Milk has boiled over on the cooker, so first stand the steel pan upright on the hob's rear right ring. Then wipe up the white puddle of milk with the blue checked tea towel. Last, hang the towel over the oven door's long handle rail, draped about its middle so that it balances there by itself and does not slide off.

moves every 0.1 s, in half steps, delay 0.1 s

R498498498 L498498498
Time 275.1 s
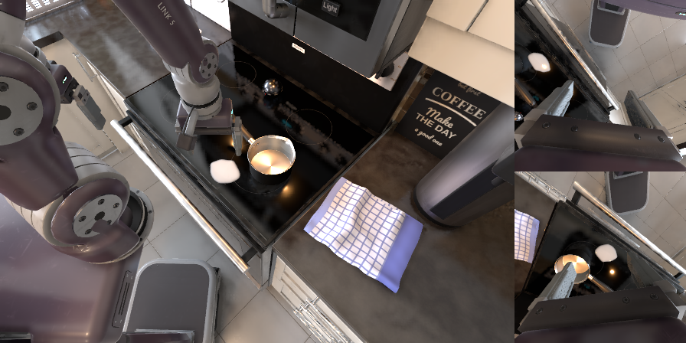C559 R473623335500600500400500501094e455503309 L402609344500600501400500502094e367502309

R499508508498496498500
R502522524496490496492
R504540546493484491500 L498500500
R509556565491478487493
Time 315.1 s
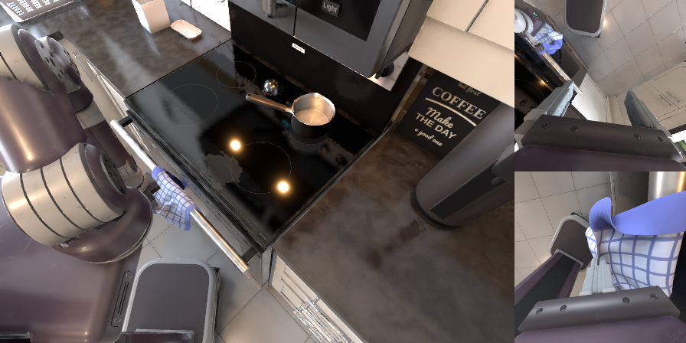C559 R411703337500600500571500570002e406576346 L336608364500600501400500502094e342501315

R502500498500500500540
R500498498500500500530
R500498498
R500492498
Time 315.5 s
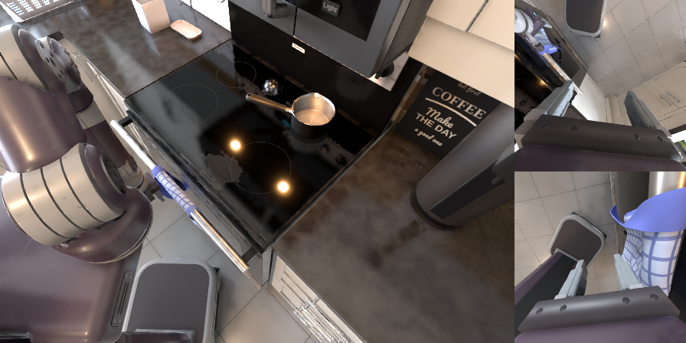C559 R411703337501600500571500570051e406576346 L336608364500600501400500502094e342501315

R500474496
R498450496
R496430500
R494416504500498500515
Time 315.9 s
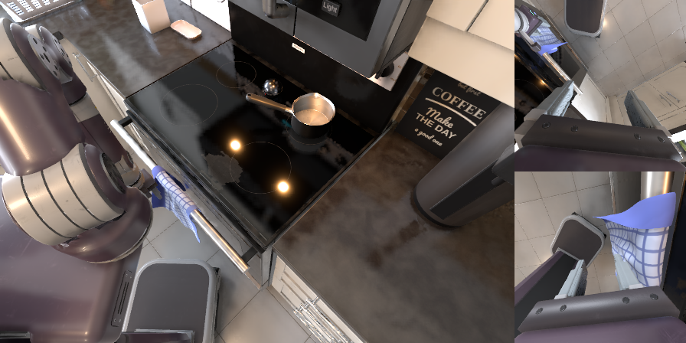C559 R410694337500600500571500570051e406567345 L336608364500600501400500502094e342501315

R491408515500492500500
R486406527500486500527
R483406539500482500500
R480404545498478500507
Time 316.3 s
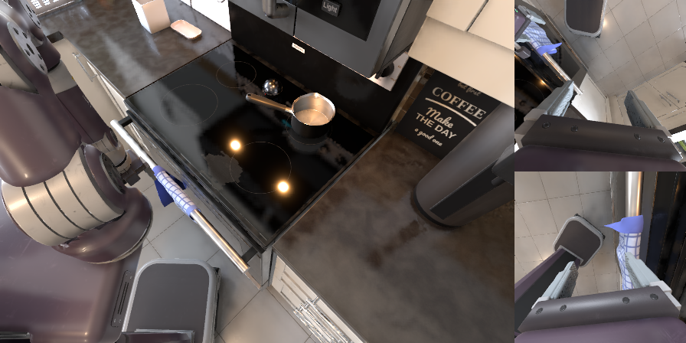C559 R407674343500600501564499577087e408547341 L336608364500600501400500502094e342501316

R480406549498478500500e527420468 Le500502500
R482414545498480500500
R487432533500484500500
R490452521500490500500
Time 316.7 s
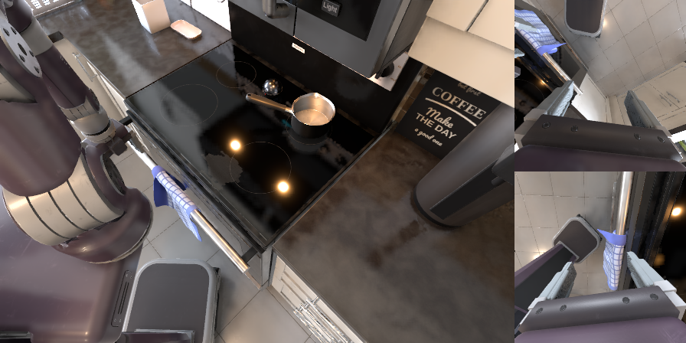C559 R403657352500600500553500585094e413532335 L336608364500600501400500502094e342501315

R495476512
hold
hold
R502498498500498500500
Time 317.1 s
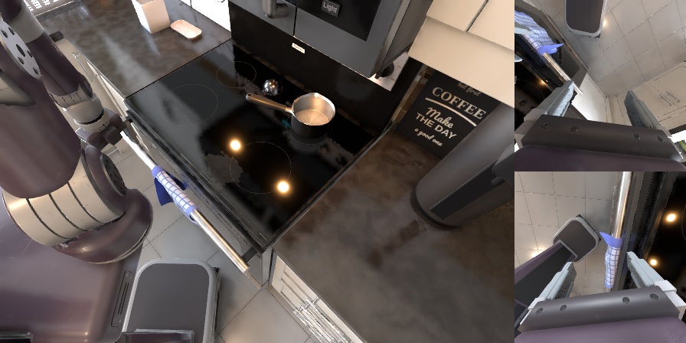C559 R402654354500600500551500586094e414530334 L336608364500600501400500502094e342501315

hold
R502498498500500500500
hold
R500500498
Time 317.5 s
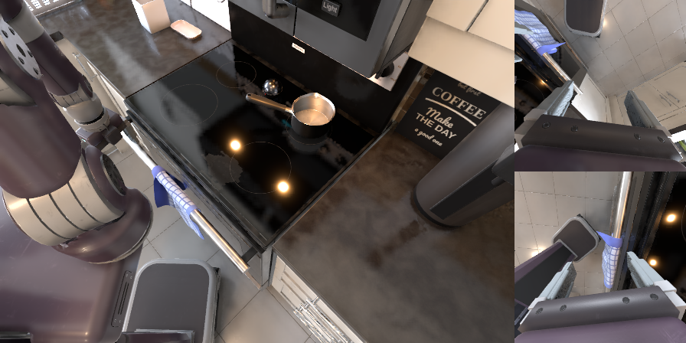C559 R402654354500600500551500586094e414530334 L336608364500600501400500502094e342501315

hold
hold
hold
hold
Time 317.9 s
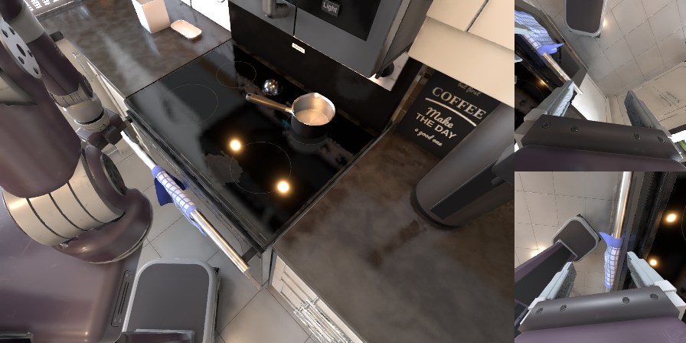C559 R402654354500600500551500586094e414530334 L336608364500600501400500502094e342501315

hold
hold
hold
hold
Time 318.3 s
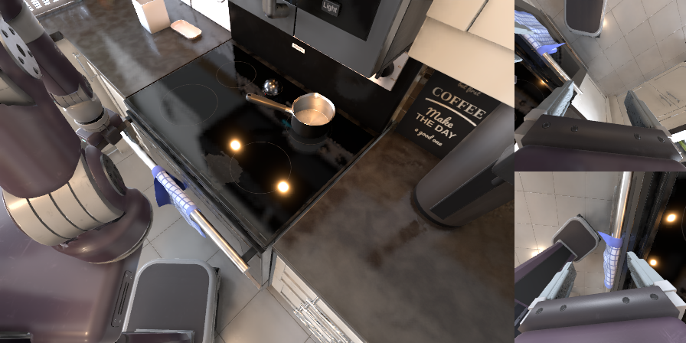C559 R402654354500600500551500586094e414530334 L336608364500600501400500502094e342501315

hold
hold
hold
hold
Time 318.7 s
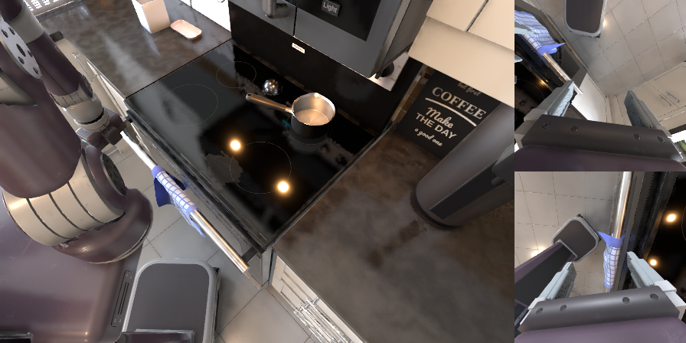C559 R402654354500600500551500586094e414530334 L336608364500600501400500502094e342501315

hold
hold
hold
hold
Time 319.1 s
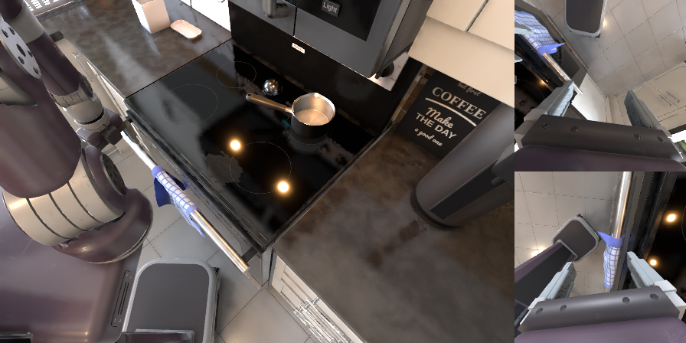C559 R402654354500600500551500586094e414530334 L336608364500600501400500502094e342501315

hold
hold
hold
hold
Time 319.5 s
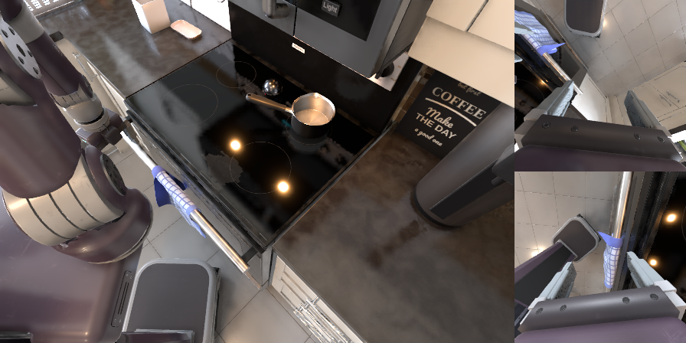C559 R402654354500600500551500586094e414530334 L336608364500600501400500502094e342501315

done
